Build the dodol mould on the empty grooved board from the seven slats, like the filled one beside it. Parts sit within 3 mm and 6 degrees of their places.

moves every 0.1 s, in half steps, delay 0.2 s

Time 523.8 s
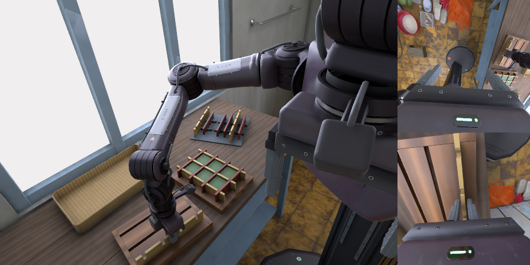C534 R460667352500600500563500423024e482568416 L525560289500600500425500566110e586497243

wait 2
R502478500e498484500
R503456507
R507446530
R512446561
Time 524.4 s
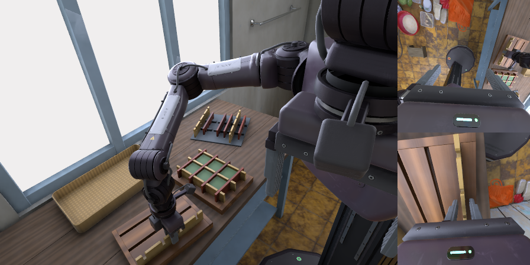C534 R460665352500600500563500422027e482567417 L525560289500600500425500566110e586497242

R515462592500494500500
R518482612500490500500
R522496619500488498500
R524498620500488498500e566488588
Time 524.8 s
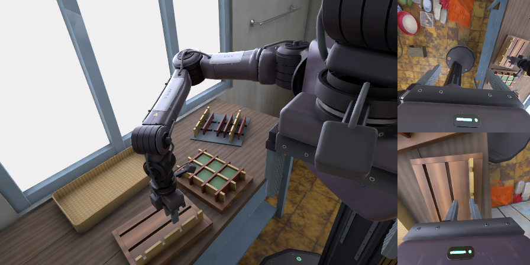C534 R463655368499600500566500424027e489561436 L525560289500600500425500566110e586497242

R527498618500488500500e575488584
R529498616500488500500e582492577
R531500617502488500500e586494567
R533498617502488500500
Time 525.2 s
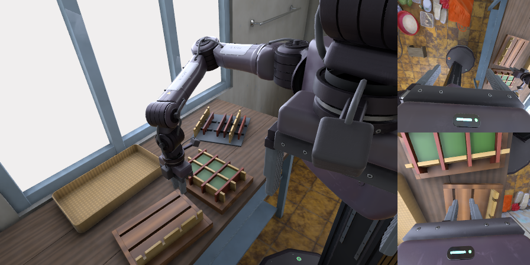C534 R467654391500600499571499430027e502559451 L525560289500600500425500566110e585497242

R537498616500488500500
R542500614500488500500
R546500611502488500500
R548498610502488500500
